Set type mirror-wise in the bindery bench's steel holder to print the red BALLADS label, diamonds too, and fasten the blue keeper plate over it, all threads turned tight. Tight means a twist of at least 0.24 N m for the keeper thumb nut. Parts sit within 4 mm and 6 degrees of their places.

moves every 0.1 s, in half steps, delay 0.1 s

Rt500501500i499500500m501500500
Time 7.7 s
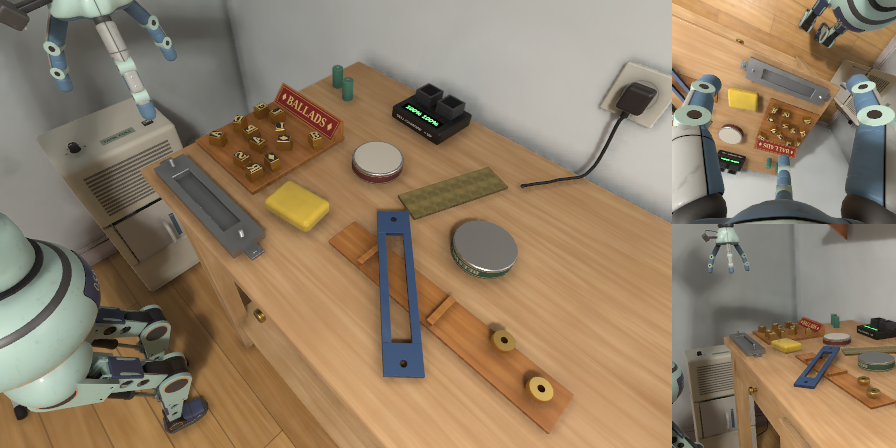C551 R431570368499600500442499582142t500418647i571541647m429541647e346521357

R502504508500502500500t500512500i490494500m510494500
R505512520500506500500
R507524542500512500500t500511499i491495499m509495499
R514536562500518500500t500507499i491495499m509495499
R519546581500524500500t500506500i490495500m510495500
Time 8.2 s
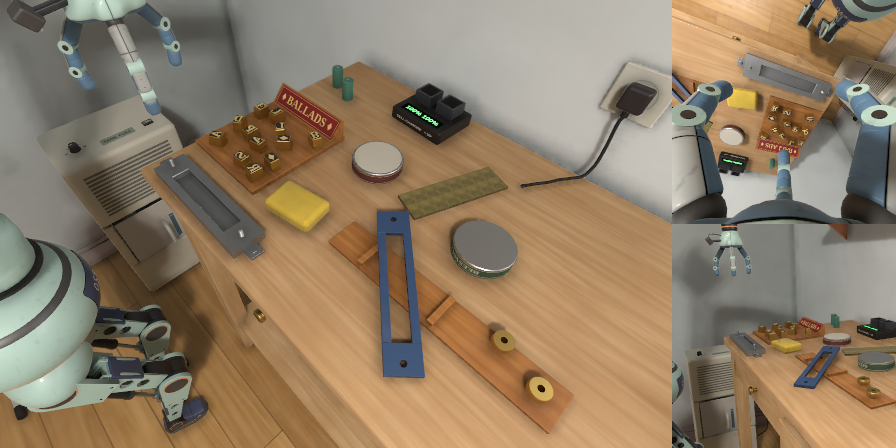C551 R432573374499600500448500585122t500431647i560534647m440534647e347521357

R523556597502528500500t500505500i490494500m510494500
R523560603502528498500t500506500i495497500m505497500
R523560605502530498500t500507500i496497500m504497500
R521556599502530500500t500503500i499499500m501499500
R521554591502526500500t500506501i486492499m514492499
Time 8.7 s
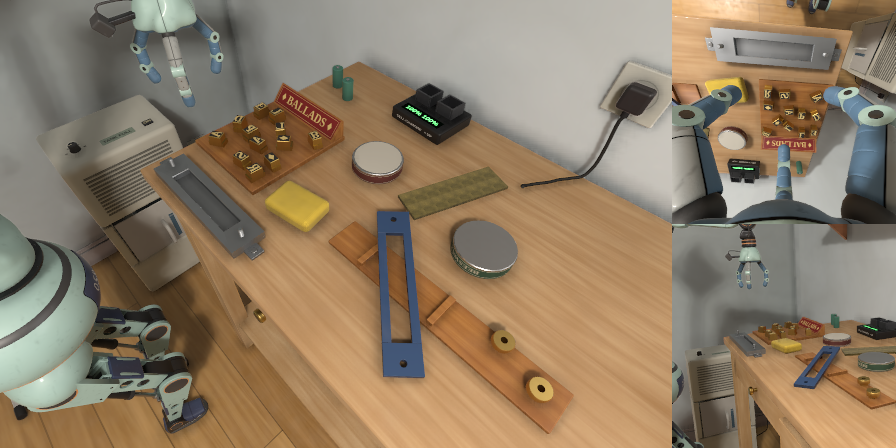C551 R438589401500600499472501596099t500441646i549528647m451528647e358523361

R519546577502522498500t500502500i499500500m501500500
R514536562502518498500t500506500i493496500m507496500
R509524544502514500500t500501499i506503500m494503500
R507516528502508500500
R505508516502504500500
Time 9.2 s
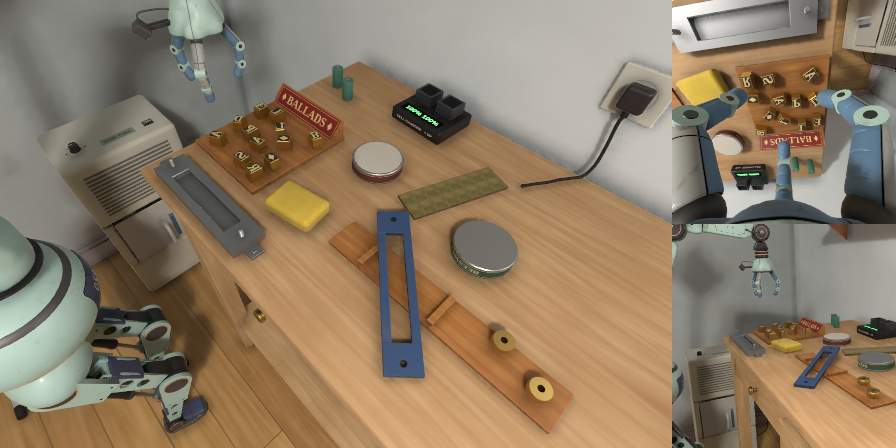C551 R442599418500600499490501599089t500446646i544526647m456526647e369528370

R500504506t500499500
hold
hold
hold
R506504500498510500500t500508500i493496500m507496500
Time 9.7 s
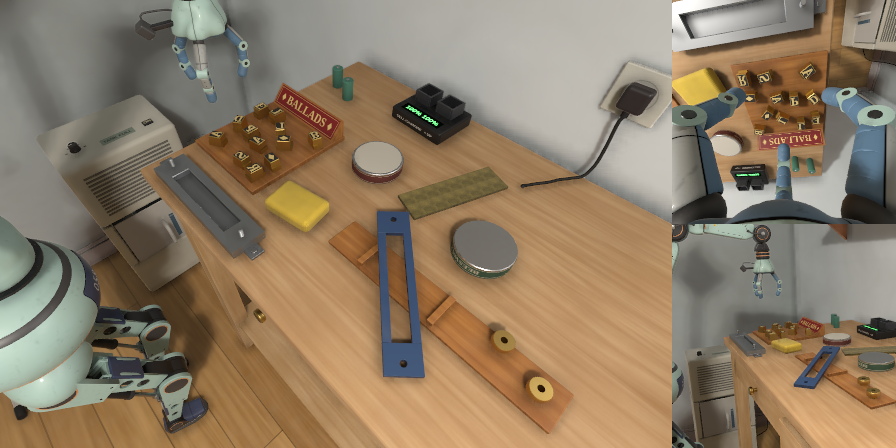C551 R442600420500600500491500600095t500444646i548527646m452527646e370528371

R510510502496522500500t500513500i489494500m511494500
R516518503492538498500i489494500m511494500
R522522503490552498500t500512500i489494500m511494500
R528526505488566496500t500511500i490494500m510494500
R534532505486576494500t500511500i490494500m510494500
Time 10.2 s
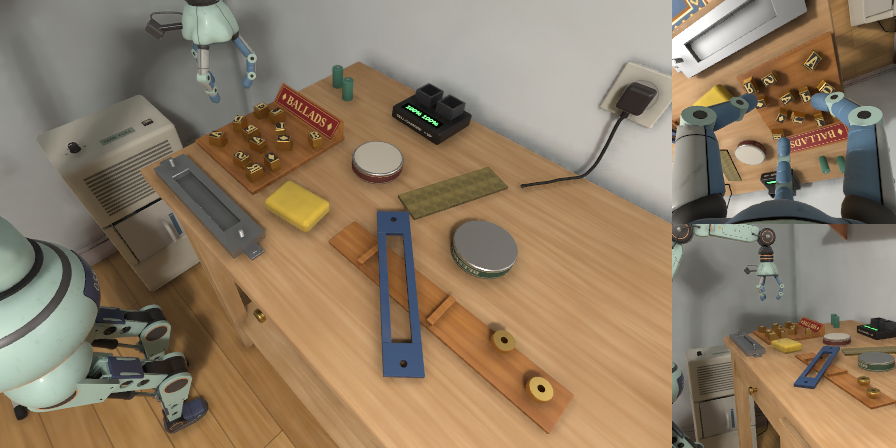C551 R446604420499600493525506597065t500460646i535520646m465520646e374530374

R536534507484580493500t500505500i496498500m504498500
R534534505484580491500t500508498i489494497m511494497
R534534505486580486500t500504500i496498500m504498500
R534534505483580485500
R534534505483578483500t500507498i491495497m509495497
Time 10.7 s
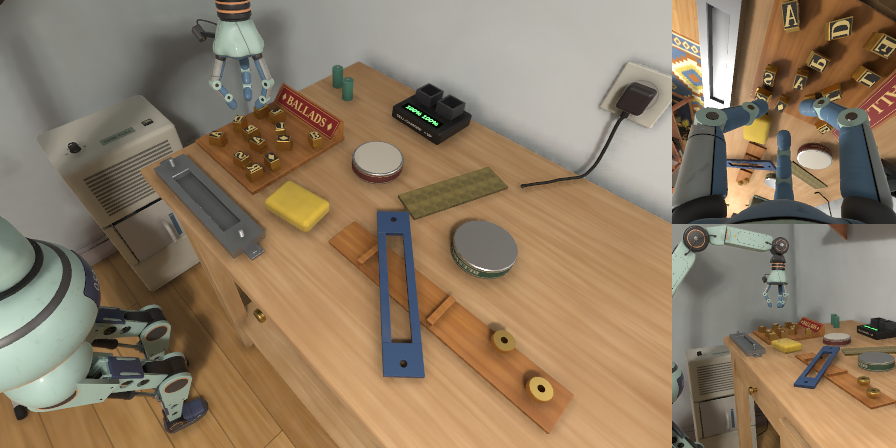C551 R455613421498598479585513551041t500471646i524514645m476514645e385539383

R534534507483576479500t500520492i476486488m524486488
R534532507483578477500t500504499i495497498m505497498
R534532505483576477500t500493503i508505504m492505504
R532530505485568476500
R528530505485562476500
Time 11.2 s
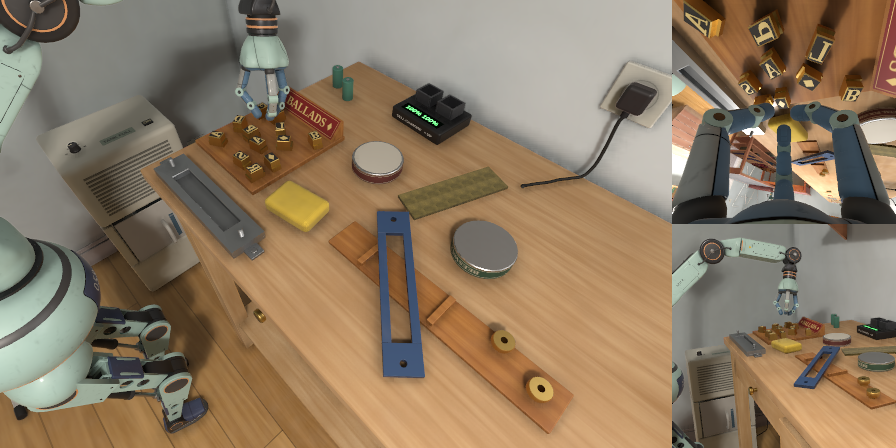C551 R465622422496593465598496481028t500476645i518511644m482511644e396552392

R522528503487550478500
R518528503491538482500
R510526502496522488500
R504524500498510494500
R502514500
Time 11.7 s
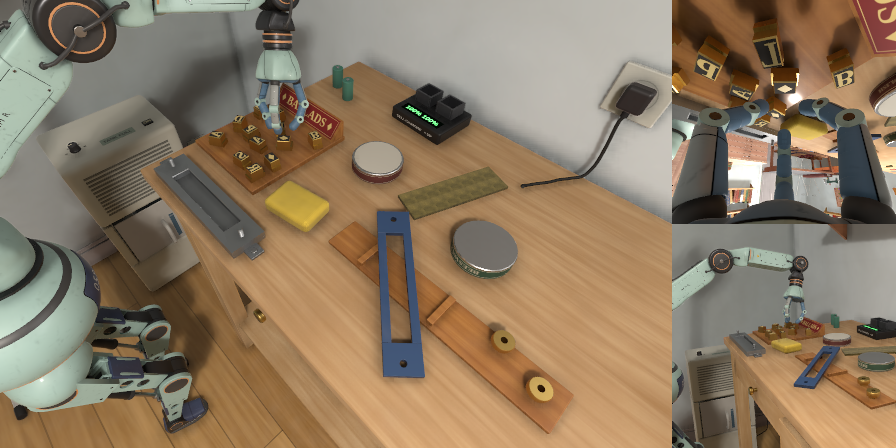C551 R470630423497591458583479448040t500472646i524514646m476514646e403562397

hold
hold
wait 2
R500508500500496502500
R500518500500492502500
R500526498500492500500
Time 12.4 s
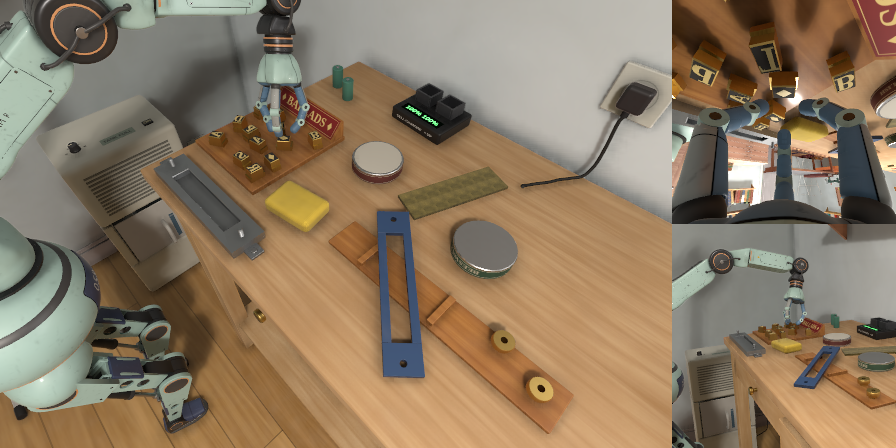C551 R470631423497591458583479449040t500472646i524514646m476514646e403563397

R500528498500494500500
R500526500500496500500
R500522500
hold
R500502500
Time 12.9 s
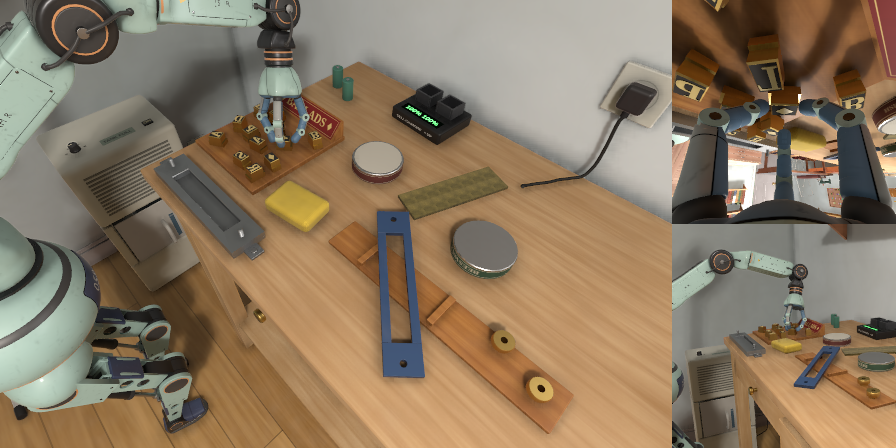C551 R470638423499590457586479453040t500472646i524514646m476514646e403563397

R500500500t500505500i496497500m504497500
hold
hold
Rt500501500i499499500
Rt500503499i495497498m504498499
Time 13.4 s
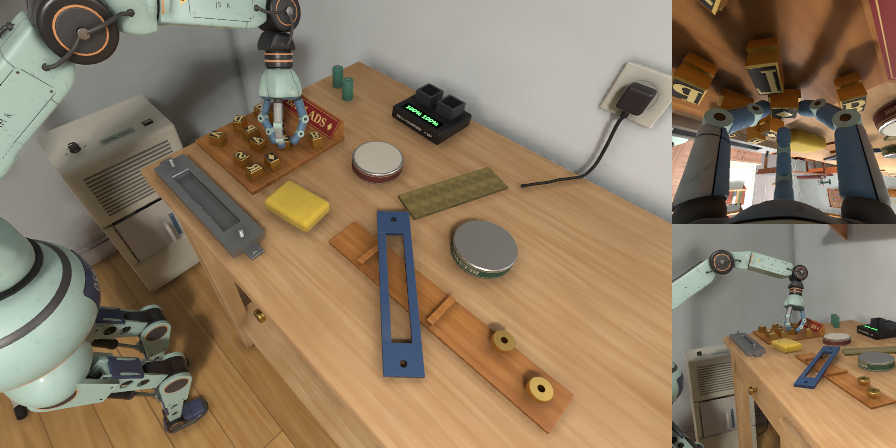C551 R470639423499591458586479453033t500475647i522513647m479512647e403563397

Rt500507497i491494496m507496496
Rt500509497i489493495m509495496
Rt500508497
Rt500509497i492491496m505498498
Rt500508497
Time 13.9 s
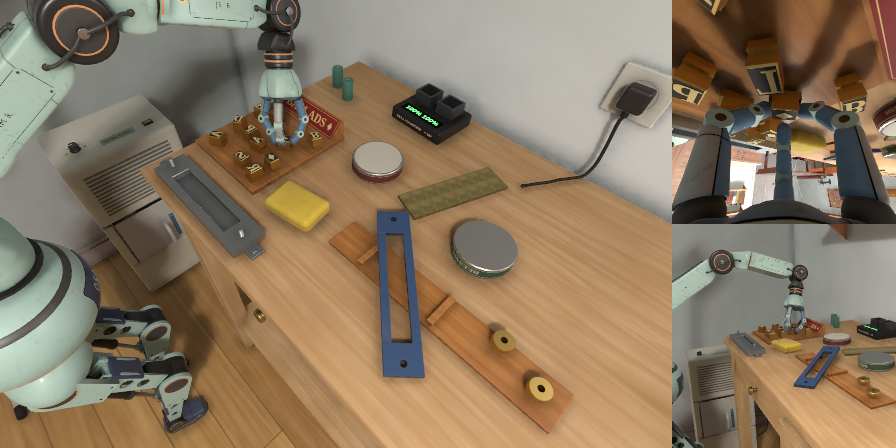C551 R470639423499591458586479453024t500477646i518514646m488507643e403563397

Ri493490496m501499500
R500496500
R500484500
R498470500
R490456496500496500500i493489496
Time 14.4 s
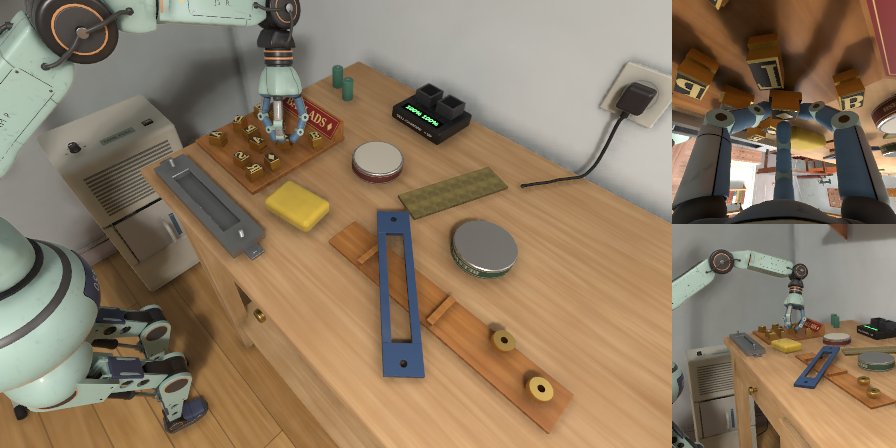C551 R470636423499591458586479453022t500477646i518514646m490506642e403563397

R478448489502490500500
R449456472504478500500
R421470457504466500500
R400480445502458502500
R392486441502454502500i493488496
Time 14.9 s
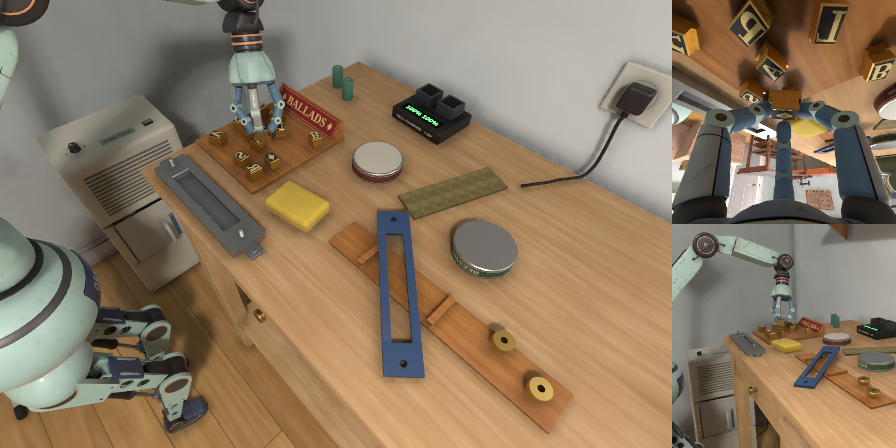C551 R457626415507592460593480471022t500477646i519513646m490506642e390545389

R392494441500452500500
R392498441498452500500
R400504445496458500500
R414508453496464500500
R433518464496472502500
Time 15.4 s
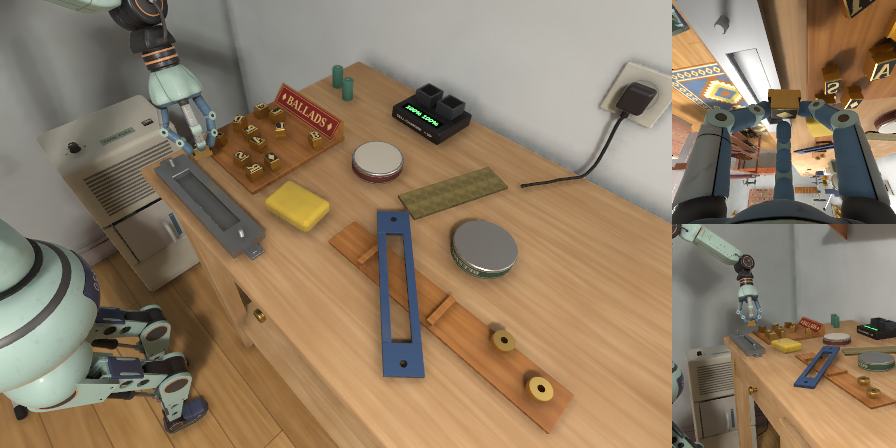C551 R429625400525591467597479513023t500477646i520512647m490506643e362525369

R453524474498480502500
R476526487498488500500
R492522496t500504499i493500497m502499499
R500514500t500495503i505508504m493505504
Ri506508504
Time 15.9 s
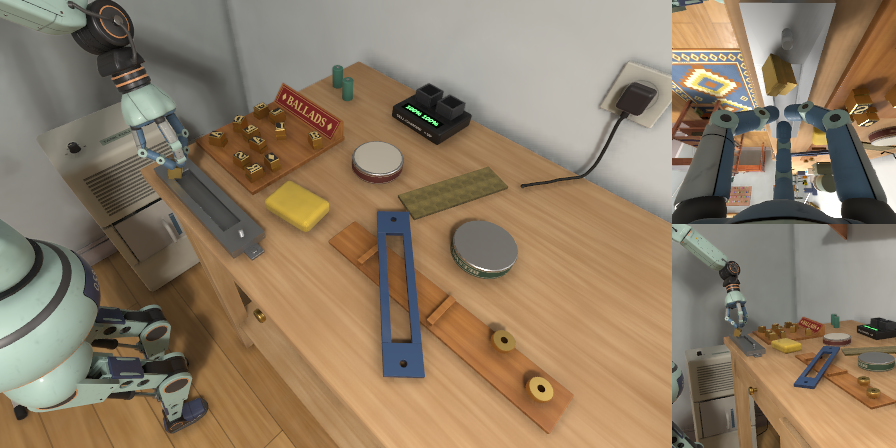C551 R421631395529590469594479527009t500486643i511503642m490505642e355523362

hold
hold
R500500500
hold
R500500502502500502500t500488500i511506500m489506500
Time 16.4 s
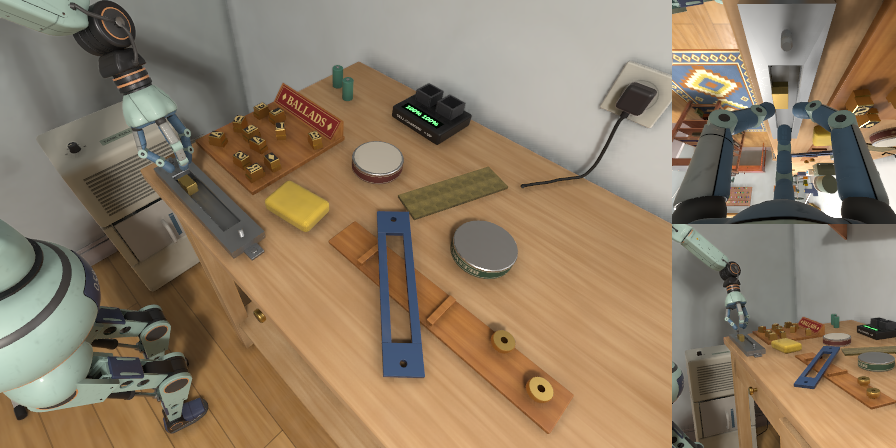C551 R421631395529590469594479526024t500480646i517510646m483510646e355523362

R500500504506498506500t500486500i512507500m487507500
R500502506512498512500i511506500
R498504510521498517500
R500504514527496521500
R500504514529496525500
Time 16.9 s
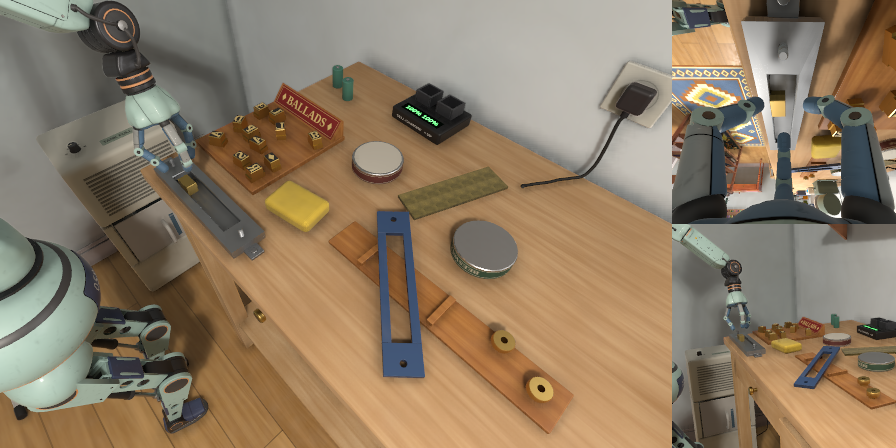C551 R420632397519596480596486526052t500466646i529517646m471517646e354523361

R500504514527496523500
R500504512523496519500
R500504510516496513500
R502502506512498508500
hold
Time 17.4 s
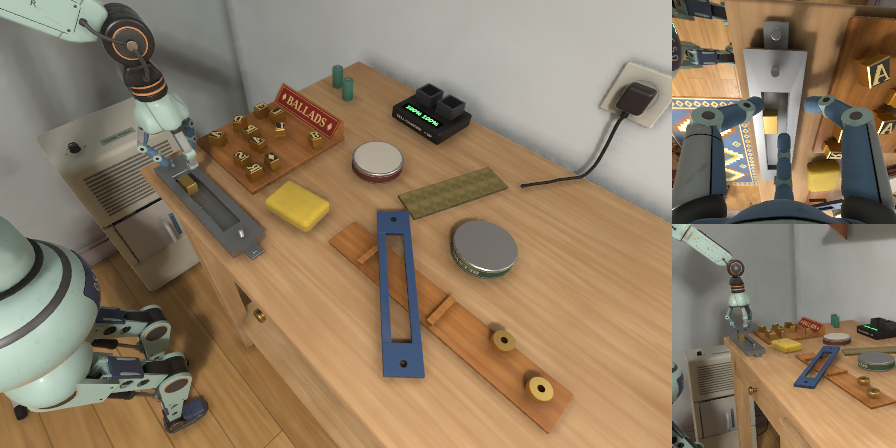C551 R420633401502600501596497527053t500466646i530517646m470517646e356523361

R500500500502500502500
hold
hold
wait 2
R502500498500506500500
R504500494500512500500
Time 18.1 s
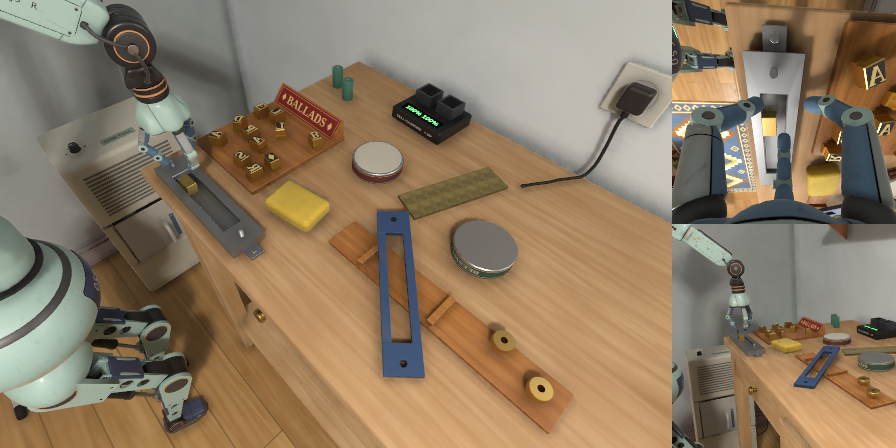C551 R420633402501600503596498527053t500466646i530517646m470517646e356523361

R504502492500518500500
R506502490500522500500
R508500490500522500500
R508500490502522500500
R508500490502522498500
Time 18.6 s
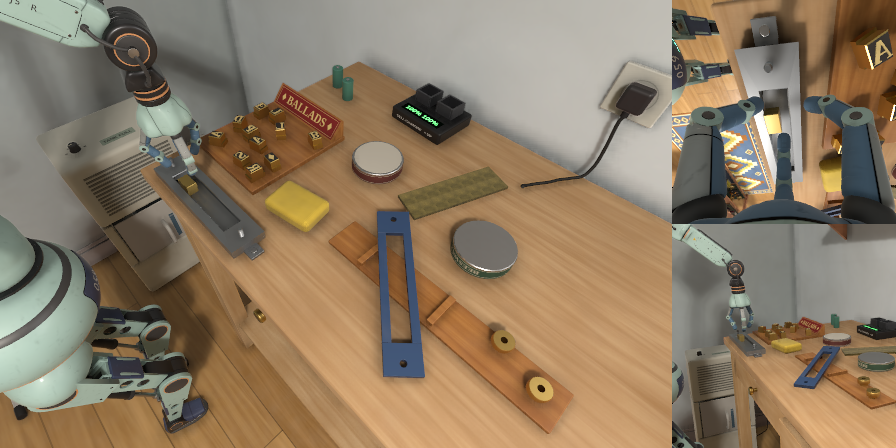C551 R421633399501600503599498511053t500466646i530517646m470517646e357523361

R506500488500524498500
R506500488500524500500
R508502490500522500500
R508502490500522500500
R508502490502522500500
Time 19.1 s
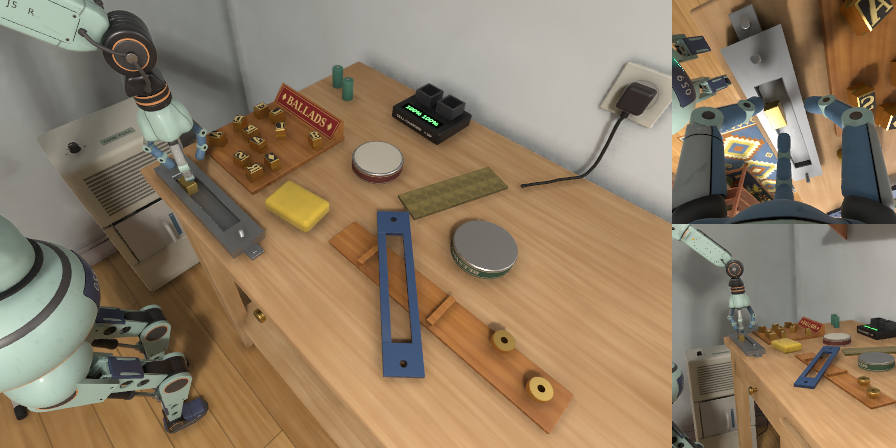C551 R423634396503600504599498488053t500466646i530517646m470517646e356523361

R506504492502518500500
R504510494500512500500
R502518498
R500524500500502500500
R500524500
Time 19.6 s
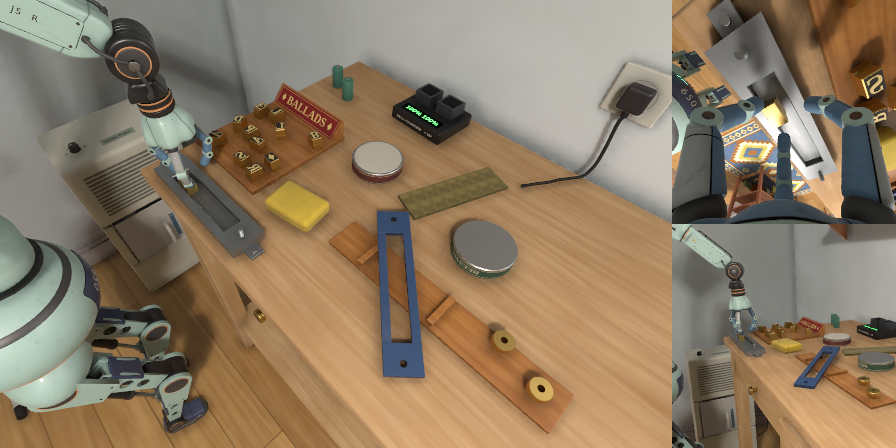C551 R425636394503600504597498475053t500466646i530517646m470517646e358523361

R500520500
R500512500
hold
hold
Rt500505500i496498500m504498500
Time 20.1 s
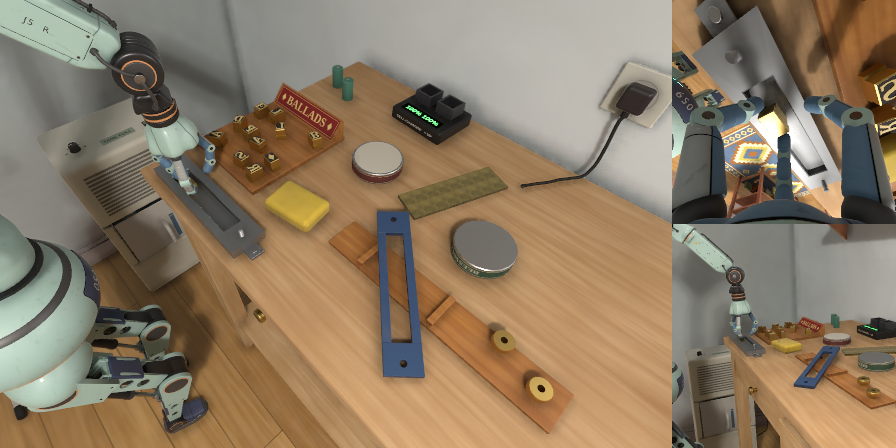C551 R425640395503600504597498474053t500466646i530517646m470517646e360524362

hold
Ri496498500m504498500
Rt500505500i496498500m504498500
Ri496498500m504498500
Rt500502499i497498499m503498499
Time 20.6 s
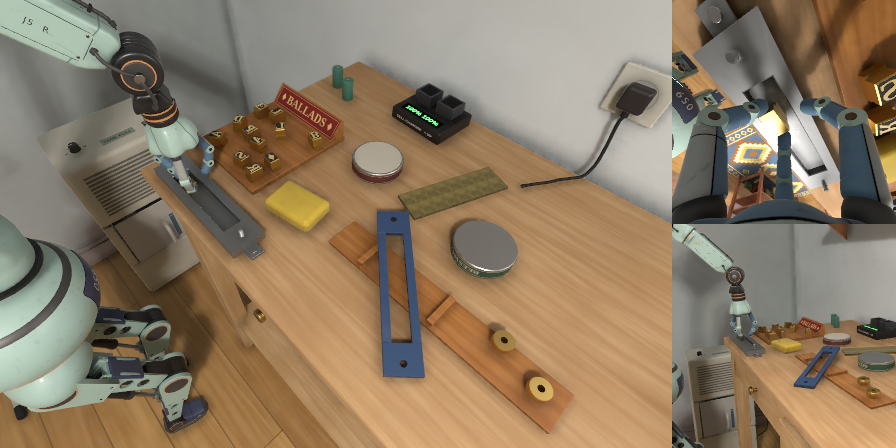C551 R425640394503600504597498474042t500472647i525514646m474515647e360524362

Rt500505498i493496497m508494497
Rt500509496i489494495m513491494
Rt500510496
Rt500512496i492495497m511490495
Rm509488496
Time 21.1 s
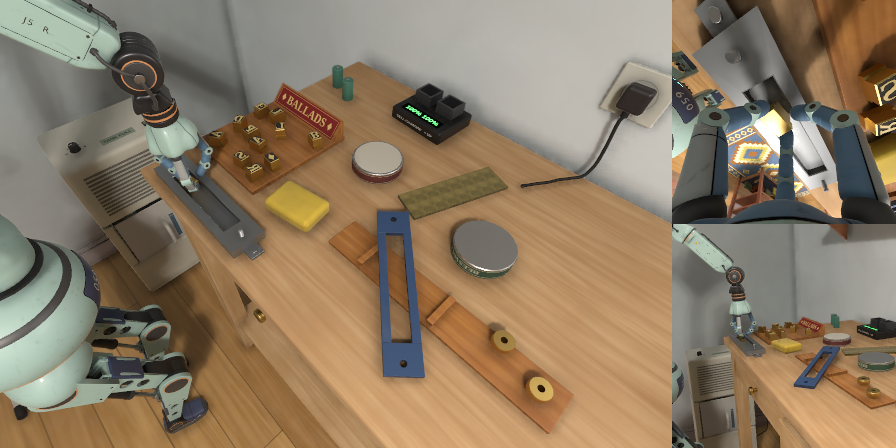C551 R425640395503600504597498474030t500473646i514508642m480516645e360524362

Ri498499500m508487496
Rt500510497m508486495
R500496500
R500484500t500508498i502501501m506487496
R500468500t500507498i503502502m505488497
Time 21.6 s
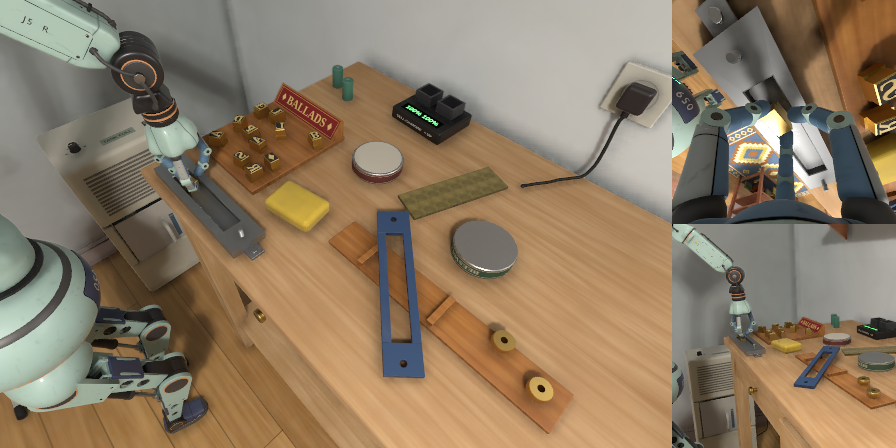C551 R425640395503600504597498474028t500473646i511507642m479516646e360524362

R500456498500500498500t500506498i504502502m503490497
R504452496502500498500t500506498i505503502m502491498
R516462485506498496500t500505498i505503501m502493498
R531476471512496492500i504502501
R541490461518496487500t500507498i500500499m506492497
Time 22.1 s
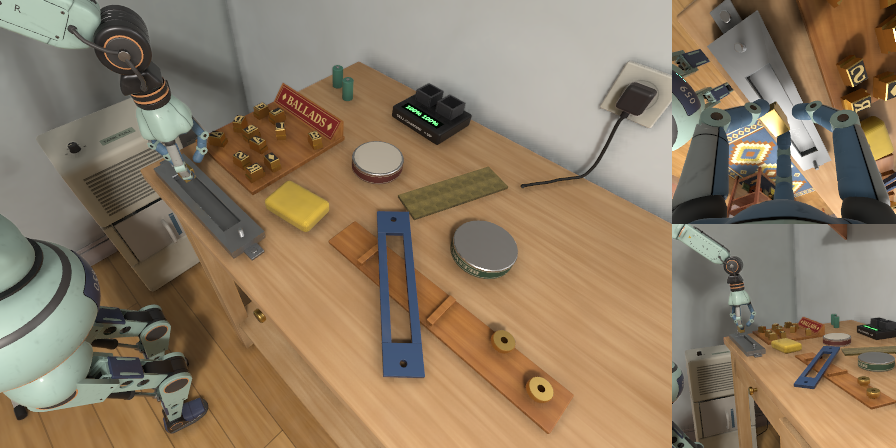C551 R427629392506600508597496475035t500472647i517510644m475514647e354522359

R547496456522496485500t500510497i495497498m511490495
R549500454522496485500t500511496i493496497m513489494
R551502454519494483500
R549502454519494483500i497498499m511489495
R549502454519496483500t500508497i501501501m509489496
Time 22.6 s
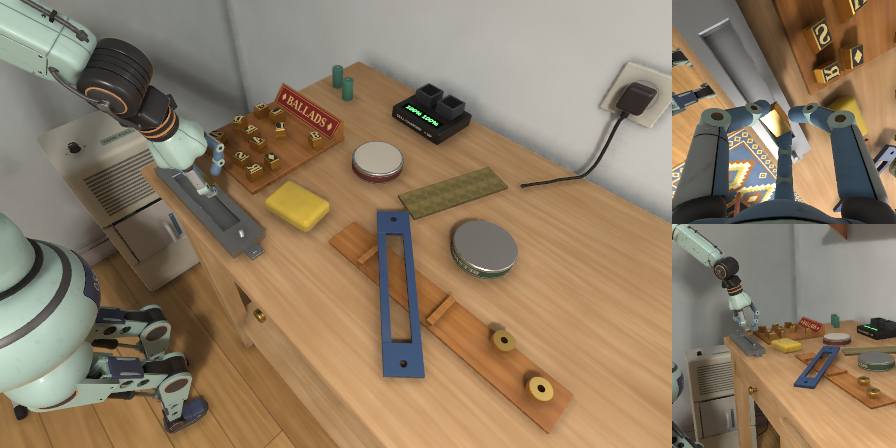C551 R441628381519594528597487478029t500474646i512507642m477515646e355522358

R549502454519496483500t500507497i503502501m507489496
R551500454521494483500t500506498i504502502m506490497
R551500454521494481500t500506498i504502502m505491497
R551502454519496481500t500507498i502501501m507491497
R549502454519496481500t500508497i499500500m508491496
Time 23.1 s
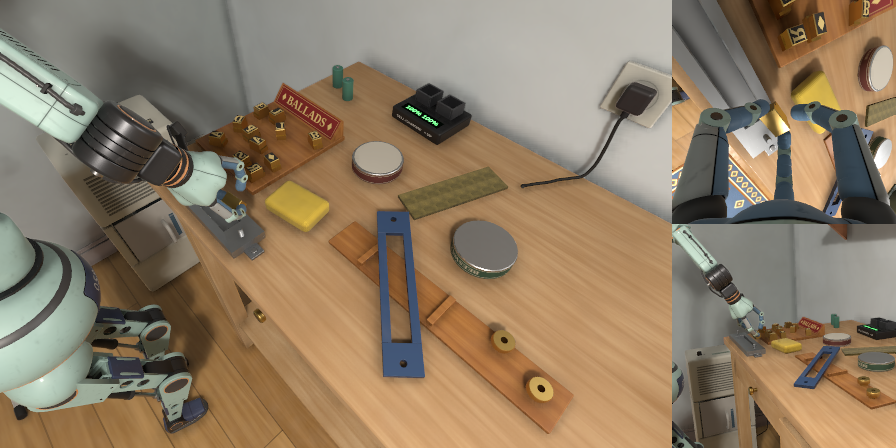C551 R455628369531583547595477478033t500473647i516509644m476514647e365525355

R549502454519496483500i499499499
R551502454519496483500
R551502456519496481500
R549502456519496481500
R549502456521498481500t500508497i499500500m509490496
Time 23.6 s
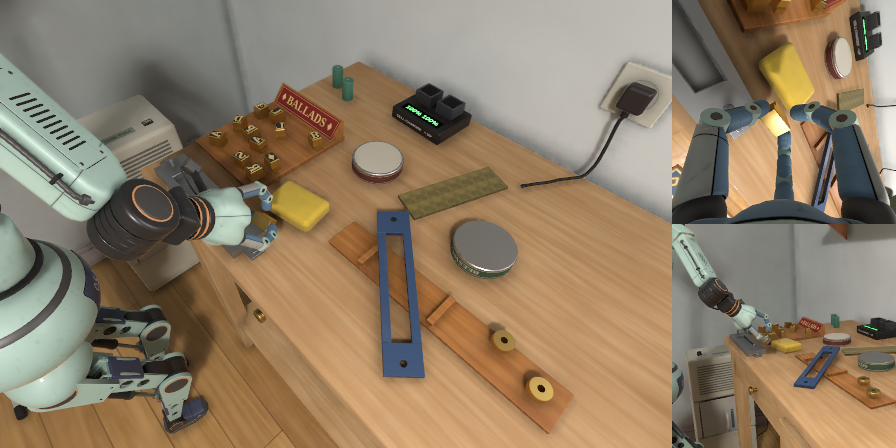C551 R469629357541566563591466476032t500473646i515508643m476514647e381530346

R551504454521498481500t500509497m509490495
R549504456519498481500
R543508463517498483500
R537514469516498485500
R527524475512500490500
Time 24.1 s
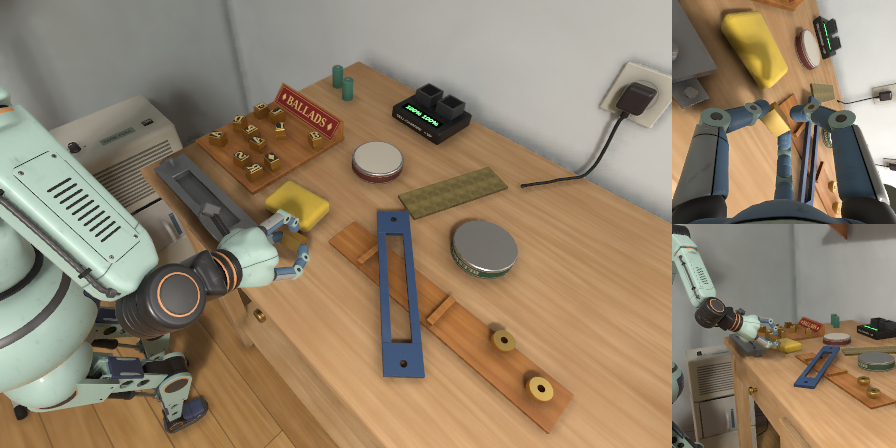C551 R483630346548546574585456472031t500473646i514508643m476514646e395541334

R517532483506500494500
R508532494
R502526500
R498514502
hold
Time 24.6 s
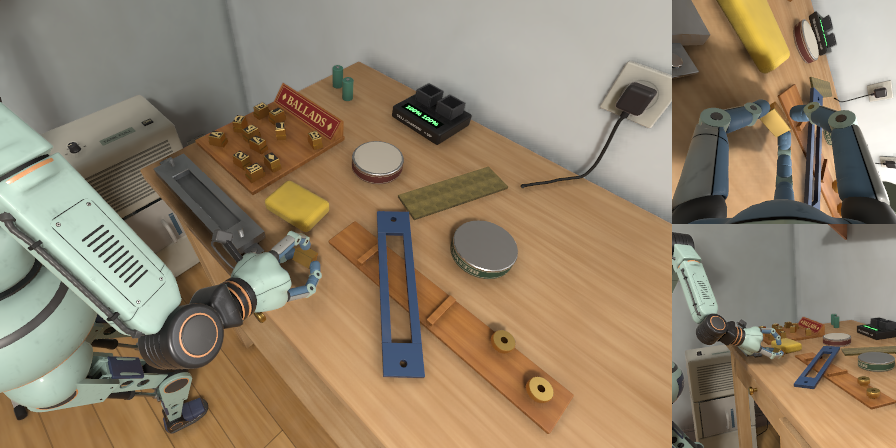C551 R486637343550541576584454470031t500473646i514508643m476514646e403549328

R500500500
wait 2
R500506500
R498512500
R498512498502500500500
R498510496
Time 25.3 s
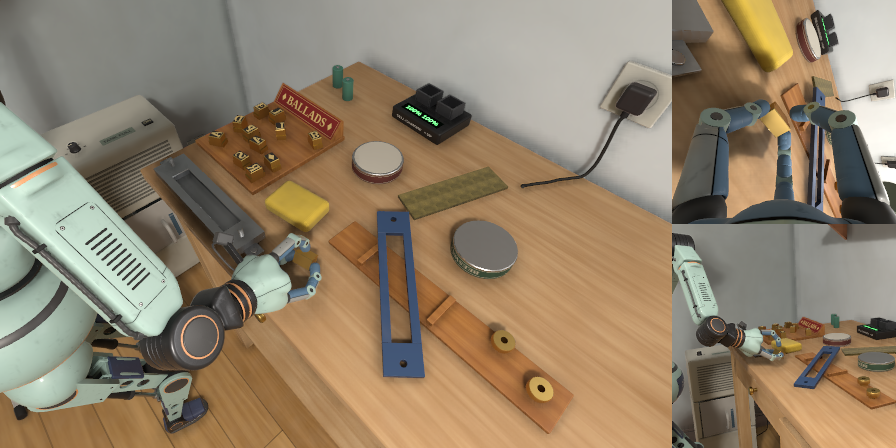C551 R486639343550541576584454470031t500473646i514508643m476514646e404549328

R498508494
R496504494
R496502496
hold
hold
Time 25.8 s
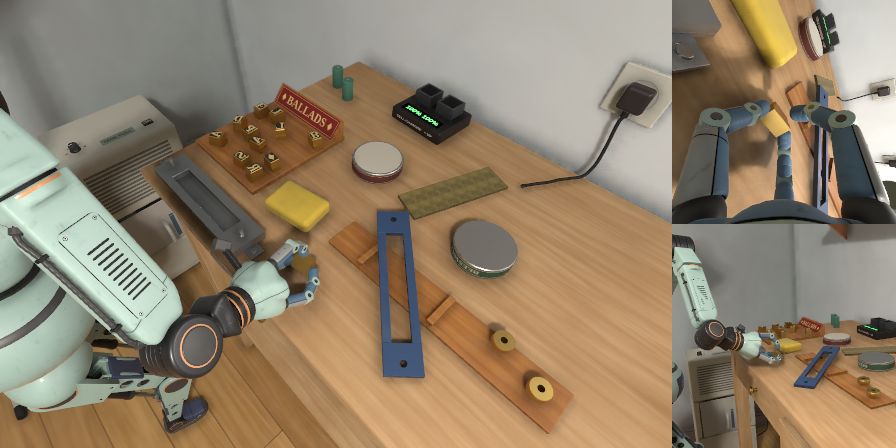C551 R485640342550541577584454470031t500473646i514508643m476514646e404550327

hold
Rt500504499m504495498
Rt500499500m501500500
Rt500498500i502501500m498501500
Rt500496500i504502501m497502500
Rt500492500i512507502m492504500
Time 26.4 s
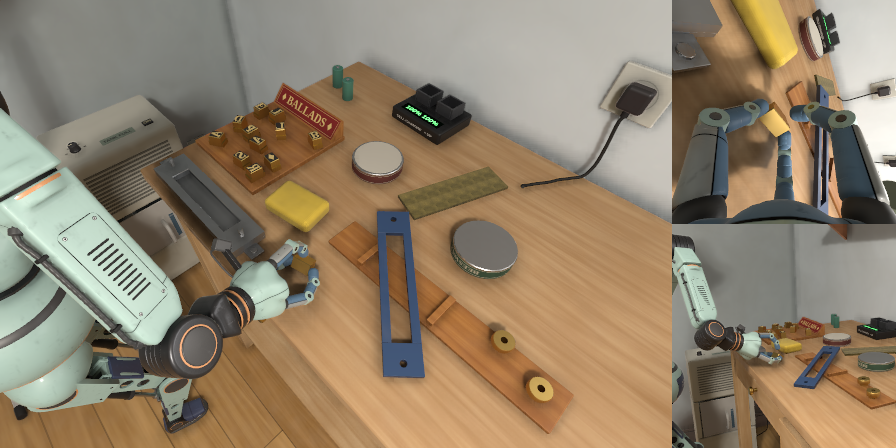C551 R485640342550541577584454470034t500471647i514508643m475515647e404551327

Rt500492500i513508503m493504500
Rt500496500i512507503m496502500
Ri508504502m499500500
Ri505502501
hold
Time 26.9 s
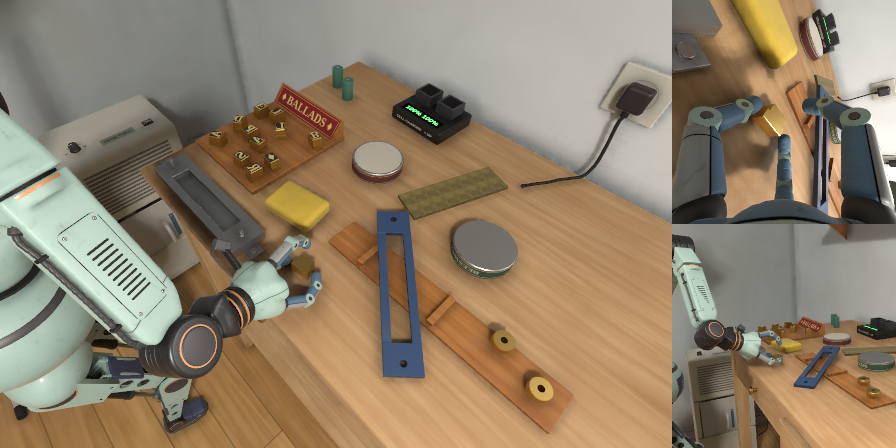C551 R485640342550541577584454470055t500463647i529517646m468519647e404550327

Ri502501500
hold
R500490500t500503499i497498499m503498499
R500474500498500500500t500507498i491495498m508495498
R502468502486500508500t500503499i497499499m503498499
R504474508467500523500t500506499i493497499m507496499
